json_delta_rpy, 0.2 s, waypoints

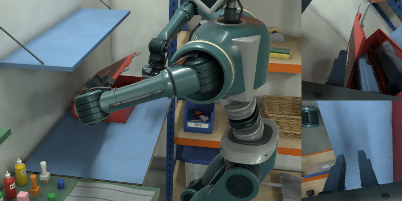R 350 -170 93, 6 1 -100, 97 23 6, 21. L 502 -43 176, 22 -98 0, -52 -12 -84, 18. Base. Camera -254 1274 799, 36 -83 -42, -92 -40 0

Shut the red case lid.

{"right": {"position": {"x": -7.9, "y": 8.2, "z": 7.8}, "rotation": {"roll": 0.9, "pitch": -3.4, "yaw": 0.0}}, "left": {"position": {"x": -5.5, "y": -1.3, "z": -5.5}, "rotation": {"roll": 0.5, "pitch": -2.8, "yaw": 0.0}}, "base": {"forward": -0.1, "left": 0.0, "turn_left": 0.0}}
